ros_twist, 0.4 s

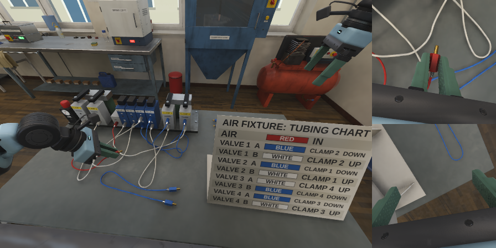R 621 -363 1190, 6 17 -98, 95 -30 0, 110. L 425 296 952, 30 -41 -86, -80 -59 0, 15. Base. Head 5 44. Camera 170 7 1367, 72 6 -69, 9 -100 0

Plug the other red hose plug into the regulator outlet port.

right_twist: {linear: {x: 0.000, y: 0.000, z: 0.000}, angular: {x: 0.00, y: 0.00, z: 0.00}}
right_gripper: {position: 0.110}
left_twist: {linear: {x: 0.004, y: 0.140, z: 0.096}, angular: {x: 0.01, y: -0.01, z: 0.39}}
left_gripper: {position: 0.000}
cmd_vel: {linear: {x: 0.000, y: 0.000}, angular: {z: 0.000}}
head: {pan: 0.00, tilt: 0.00}
